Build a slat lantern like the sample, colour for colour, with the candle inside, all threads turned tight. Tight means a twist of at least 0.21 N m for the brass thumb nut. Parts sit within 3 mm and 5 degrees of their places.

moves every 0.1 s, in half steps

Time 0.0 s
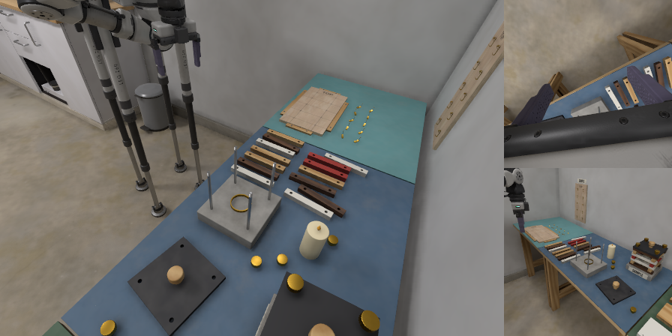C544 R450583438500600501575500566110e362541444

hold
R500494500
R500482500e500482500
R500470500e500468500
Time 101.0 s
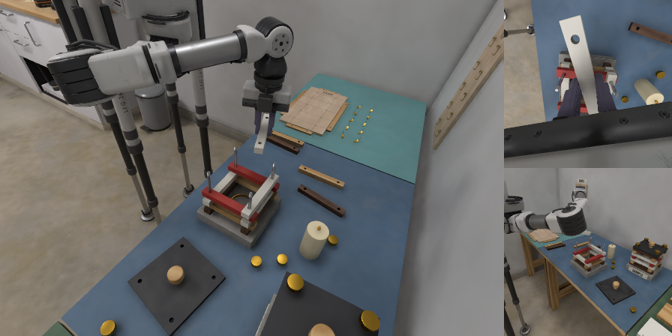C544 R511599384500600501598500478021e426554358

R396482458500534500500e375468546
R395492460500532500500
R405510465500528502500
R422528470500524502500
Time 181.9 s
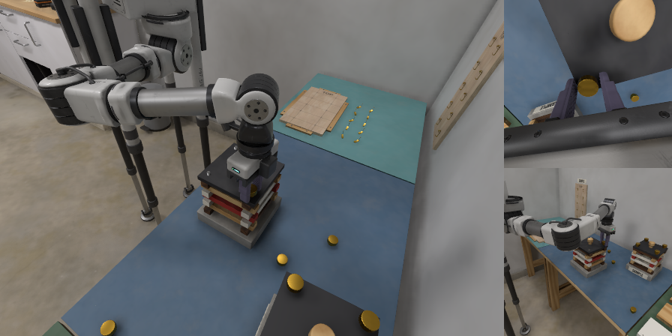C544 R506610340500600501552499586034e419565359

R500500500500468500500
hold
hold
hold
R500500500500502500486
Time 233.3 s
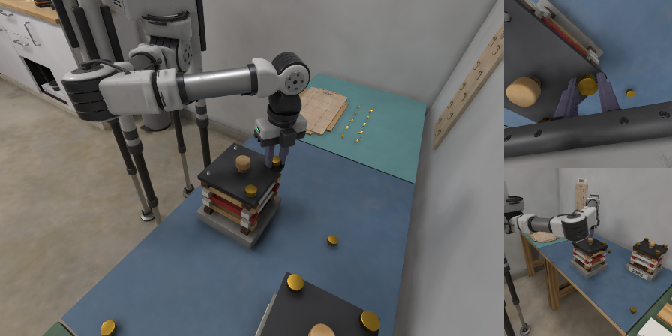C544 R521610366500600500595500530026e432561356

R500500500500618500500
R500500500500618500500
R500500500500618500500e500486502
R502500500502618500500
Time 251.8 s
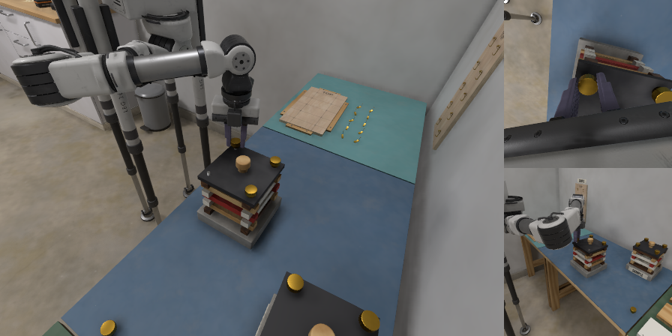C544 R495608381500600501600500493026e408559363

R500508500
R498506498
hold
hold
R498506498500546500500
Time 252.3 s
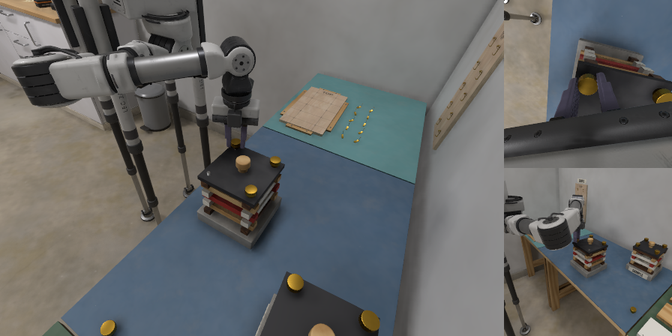C544 R495609382500600501600500493026e408559363

R498506498500592500500
R498506498500618500504
R498506498500620500500
R500506500500622500500
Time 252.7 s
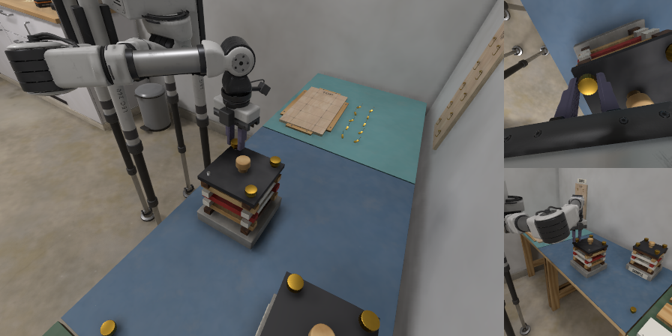C544 R495609382500600501572501431026e407553365

R500506500500622500500
R500506500500620500500
R500506500500620500500
R500506500500622500500e501466512
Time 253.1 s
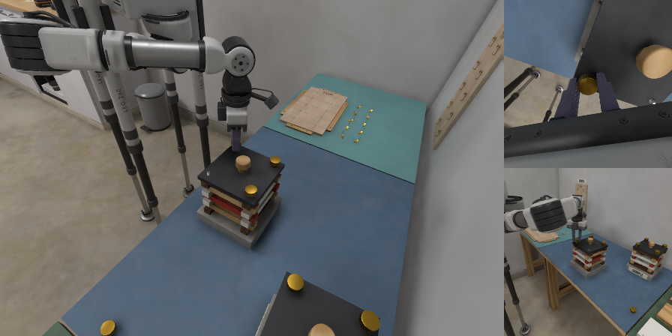C544 R495609382500600501498501400026e407544367

R500506500500622500500e500492502
R500506500500622500500
R500506500500622500500e500508496
R502506500500622500500
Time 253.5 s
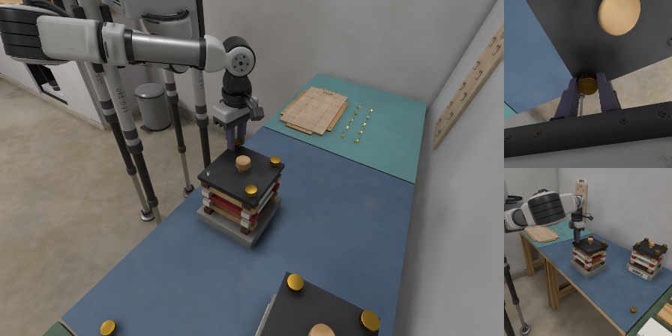C544 R495609382499600500424500434026e407542368

R502506500500620500500e500508496
R502506500500620498500e500502500
R502506500500622498500e498504500
R502506500500622498500e500506498
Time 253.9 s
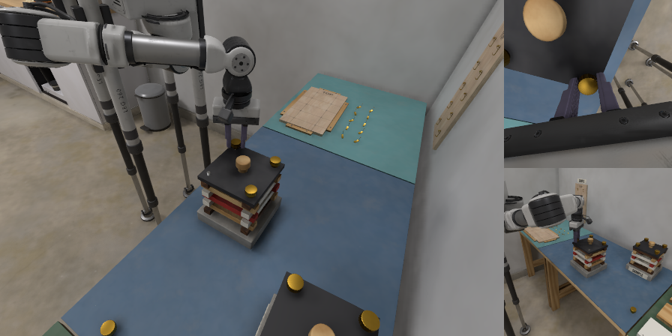C544 R495609382499600501401499511026e407542368

R502506498500622500500
R502506498500620500500e501476508
R502506498500614498500
R502506498500576498500
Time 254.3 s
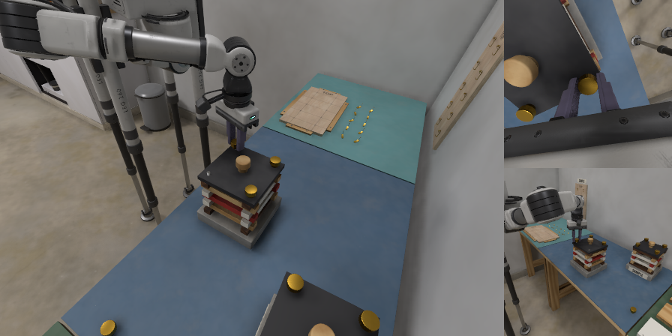C544 R495609382499600501439499580026e407538370

hold
R502506498500506500500
hold
hold
R502506498500502500510
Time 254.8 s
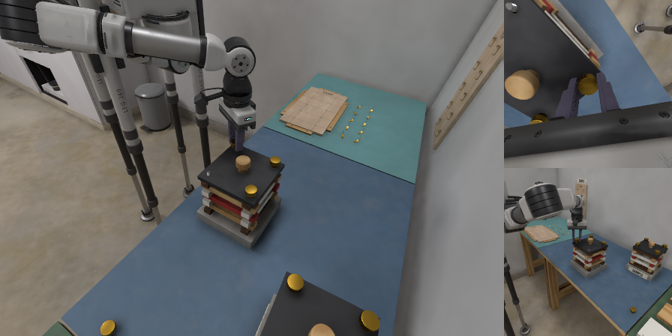C544 R495609382499600501451499587026e407536370

R502506498500502500508
hold
hold
R500498502500474500500
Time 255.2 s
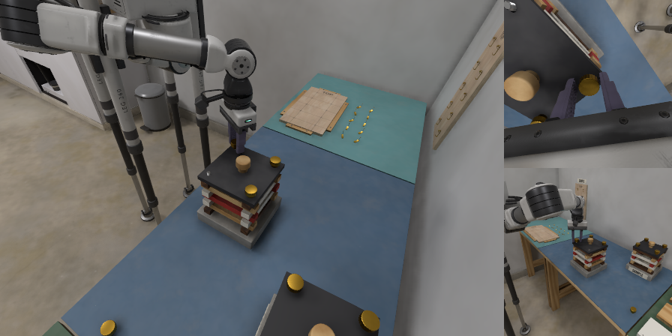C544 R496610381499600501451499587034e408536370

R498498502500432500500
R500500500500398500500
R500502498500384500500e496550482
R500500500500382500500
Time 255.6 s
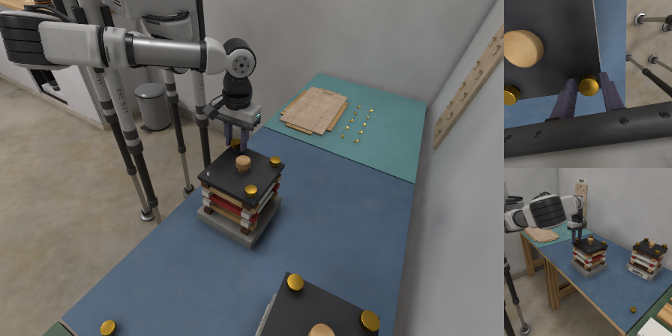C544 R495610381499600501407499536034e407543368

R500500500500382500500
R500500500500382500500
R500500500500384500500
R498500500500384500500e501544488
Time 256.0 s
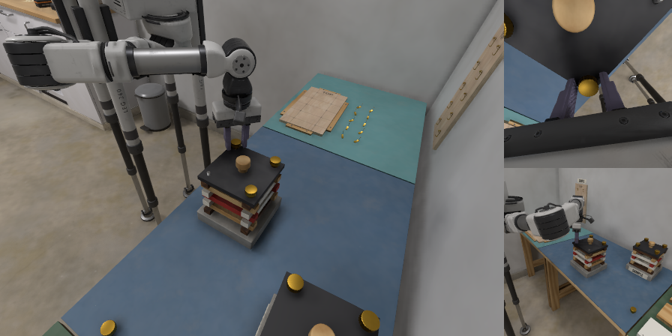C544 R495610381500600501409500458034e407551365

R498500500500382500500
R500502500500382500500
R500502500500382500500
R500500500500382500500
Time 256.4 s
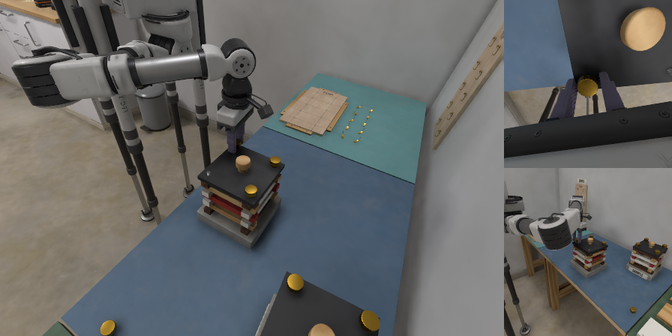C544 R495610382499600501469501405034e408559363

R500500500500382500500
R500500500500382500500e502508498
R500500500500382500500e500500500
R498500500500384500500
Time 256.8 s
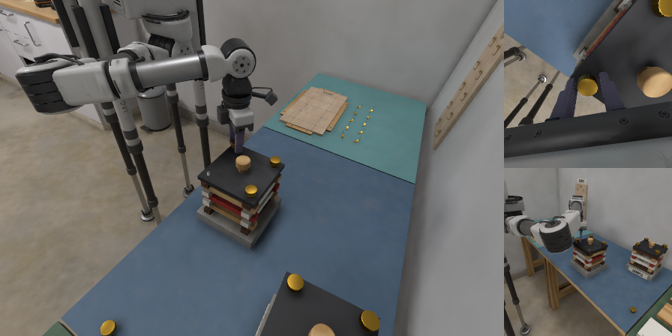C544 R495610381499600501548501412034e408562362

R500500500500384500500e498504500
R500502500500382500500e498492502
R500500500500382500500
R500500500500382500500e500510498
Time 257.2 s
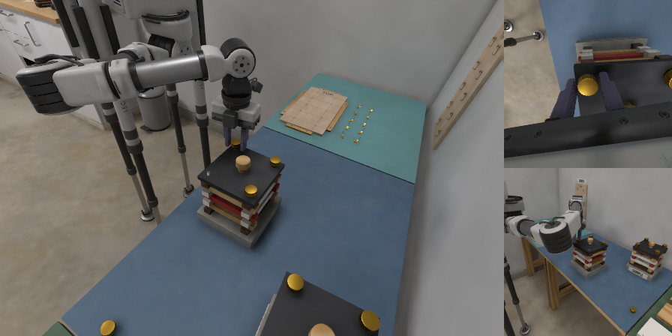C544 R495610382500600501596501474034e408562362

R500500500500382500500e498492502
R500500500500382500500
R500498500500382500500
R500502500500382500500e500500500
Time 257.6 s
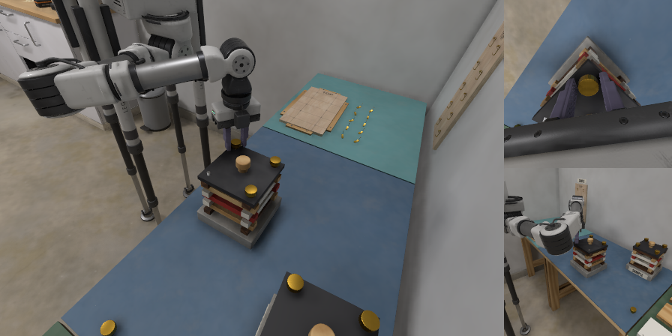C544 R495610382500600501585500552034e408564362

R500502498500382500500e500488502
R500500500498382500500
R500500500500382500500
R500500500500406500500
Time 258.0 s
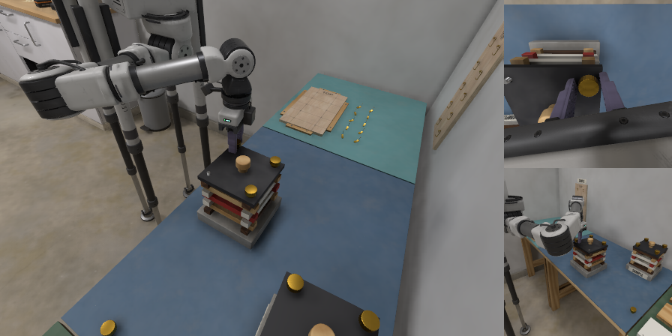C544 R495610381500600501521499598034e408565362

R500500500500450500500
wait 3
R500500500500500500486
hold
hold
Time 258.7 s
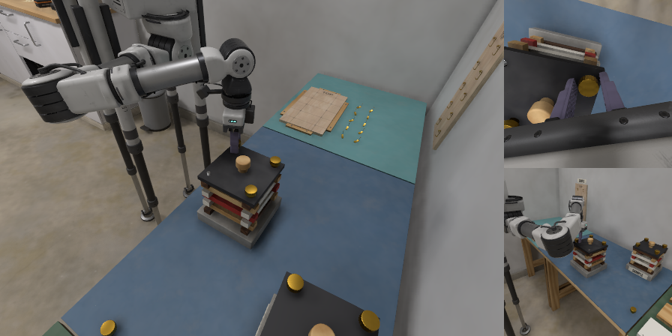C544 R495610382500600501508499600034e409567362

hold
hold
R500500498
R500500498500508500500
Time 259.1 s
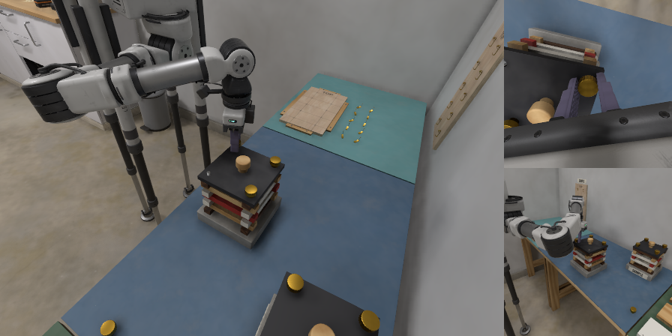C544 R495610382500600501508499600026e409567362

R500500498500546500493
R500500498500586500500
R500500498500612500500
R500500498500618500500
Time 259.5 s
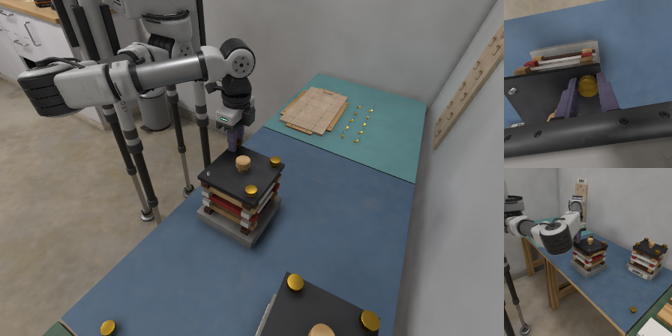C544 R495610382500600501554499584026e408563362

R500500498500620500500
R500500498500620500500
R500500498500620500500
R500500498500618500500e497454512
